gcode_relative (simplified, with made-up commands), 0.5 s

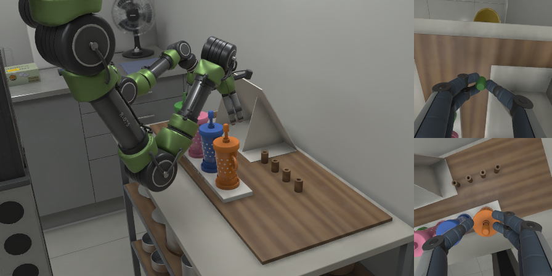R 532 -9 1160, 25 -2 -97, -23 -97 -4, 32, tips 0 -25 145, 12 24 146, -12 24 147. L 631 515 1007, 1 0 -100, 100 -4 1, 8, tips 0 12 145, 12 -15 147, -12 -11 147. Base. Camera -38 -1155 1698, 35 83 -43, 91 -40 -4

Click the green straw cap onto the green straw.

T1 G91 G1 X34.8 Y-19.5 Z-36.4 A-1.4 B3.6 C3.9 S31.4
T2 G91 G1 X-59.7 Y-85.8 Z94.7 A0.1 B0.0 C-4.4 S0.0
